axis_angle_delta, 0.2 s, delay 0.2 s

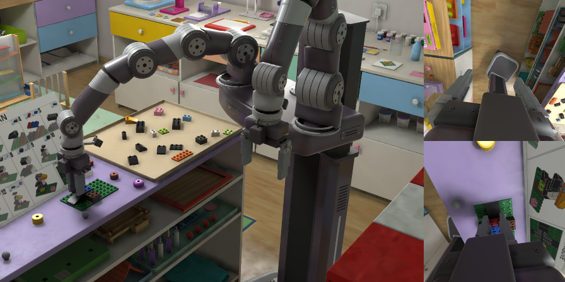R 586 -273 809, 0 -1 -100, 36 -93 0, 24. L 302 281 1075, 0 0 -100, 30 -95 0, 94. Base. Camera 1082 1265 1777, -48 -75 -45, -85 53 1

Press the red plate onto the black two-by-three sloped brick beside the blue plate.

right position: -0.2 0.0 -0.4; gripper: 1.3
left position: 0.0 0.0 0.0
base: 0.0 0.0 0.0
